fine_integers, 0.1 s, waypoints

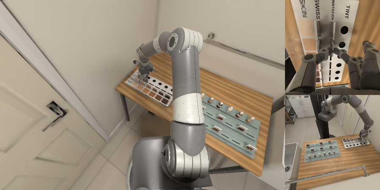R 713 62 81, 9 -7 -99, 77 -63 12, 0, tips 0 -11 175, 30 100 175, 0 11 178, -30 99 175. Base. Camera 9 150 894, 55 -5 -84, -9 -100 0
71289,6160,8062,27445,12983,775,0,0,-1128,17508,3034,9963,17475,0,1061,17789,-3034,9915,17499,0,0,0

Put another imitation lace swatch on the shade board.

71269,6173,7808,27445,12914,823,50,0,-1343,17507,3034,9939,17489,0,1178,17795,-3034,9894,17511,14,-6,-10
